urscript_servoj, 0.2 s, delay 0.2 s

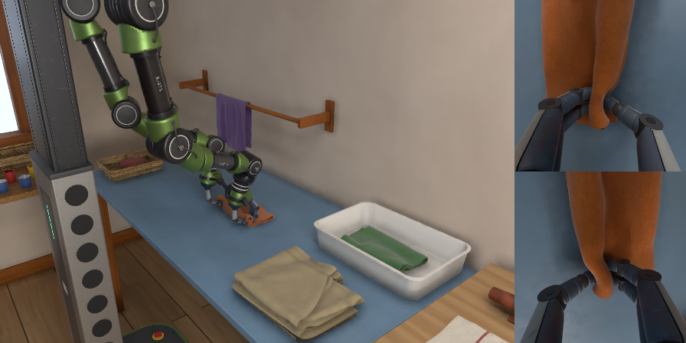R joints -9 2 68 10 -89 8, 448 -133 19, 34 11 -93, 94 -7 34, 4, tips 0 -9 141, 12 12 145, -12 13 145. L joints -20 8 60 12 -87 9, 460 52 20, 33 -17 -93, -94 6 -34, 5, tips 0 9 141, 12 -12 145, -12 -13 145. Torso joints 835. Base. Camera -387 -1349 811, 54 75 -38, 80 -60 -3
servoj([-0.1642, 0.0405, 1.1830, 0.1827, -1.5506, 0.1361]) # right
rq_move(247) # right
set_thumb([0.000, -0.009, 0.141]) # right
set_index([0.012, 0.012, 0.145]) # right
set_middle([-0.012, 0.013, 0.145]) # right
servoj([-0.3480, 0.1437, 1.0551, 0.2047, -1.5104, 0.1618]) # left
rq_move(245) # left
set_thumb([0.000, 0.009, 0.141]) # left
set_index([0.012, -0.012, 0.145]) # left
set_middle([-0.012, -0.013, 0.145]) # left
set_torso([0.835])
set_base([0.000, 0.000, 0.0000])

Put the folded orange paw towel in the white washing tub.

servoj([-0.1645, 0.0222, 1.2216, 0.1772, -1.5535, 0.1294]) # right
rq_move(255) # right
set_thumb([0.000, 0.010, 0.132]) # right
set_index([0.012, -0.006, 0.137]) # right
set_middle([-0.012, -0.006, 0.137]) # right
servoj([-0.3496, 0.1337, 1.0820, 0.1982, -1.5177, 0.1673]) # left
rq_move(255) # left
set_thumb([0.000, -0.009, 0.132]) # left
set_index([0.012, 0.006, 0.137]) # left
set_middle([-0.012, 0.005, 0.137]) # left
